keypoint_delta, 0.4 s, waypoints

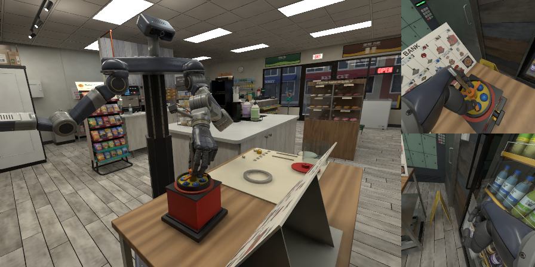R -690 241 481, 41 91 -2, 20 -11 -97, 8, tips 17 31 106, 18 64 108, 7 43 74, -10 40 66, -21 39 59. L -31 238 544, -27 96 -8, -35 -2 94, 35, tips 16 -22 124, 24 -72 125, 6 -72 125, -10 -41 62, -22 -40 55. Base. Camera 1314, -1 22 98, 100 4 0

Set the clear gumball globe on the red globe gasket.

R500500499498501506500500497t501500500i500501500m500500500r500500500l500500500 L507472502499500505502500496t500500500i500500500m500499500r500500503l500500503 B500500500
